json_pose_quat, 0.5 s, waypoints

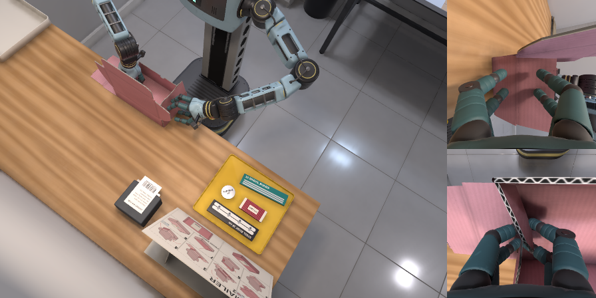R 477 -102 19, 4 -7 -100, -3 100 -7, 0, tips 17 4 127, 19 17 130, -19 7 127, -19 -7 128. L 505 157 102, 33 -81 -48, 0 -51 86, 45, tips 19 31 131, 19 -31 131, -19 -30 131, -19 29 131. Base. Camera 972 566 1215, -37 -14 -92, -57 82 10
{"right": {"position": [0.477, -0.102, 0.019], "rotation": [0.017, -0.016, 0.999, -0.035], "gripper": 0.000, "thumb": [0.017, 0.004, 0.127], "index": [0.019, 0.017, 0.130], "middle": [-0.019, 0.007, 0.127], "ring": [-0.019, -0.007, 0.128]}, "left": {"position": [0.505, 0.157, 0.102], "rotation": [0.489, 0.856, 0.084, 0.143], "gripper": 0.045, "thumb": [0.019, 0.031, 0.131], "index": [0.019, -0.031, 0.131], "middle": [-0.019, -0.030, 0.131], "ring": [-0.019, 0.029, 0.131]}, "base": [0.000, 0.000, 0.000]}

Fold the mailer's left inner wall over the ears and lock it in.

{"right": {"position": [0.478, -0.101, 0.006], "rotation": [0.026, -0.012, 0.999, -0.044], "thumb": [0.018, 0.023, 0.112], "index": [0.019, 0.010, 0.131], "middle": [-0.019, -0.005, 0.121], "ring": [-0.019, 0.006, 0.121]}, "left": {"position": [0.506, 0.133, 0.091], "rotation": [0.444, 0.874, 0.092, 0.175], "thumb": [0.019, 0.031, 0.132], "index": [0.019, -0.030, 0.131], "middle": [-0.019, -0.031, 0.131], "ring": [-0.019, 0.032, 0.132]}}
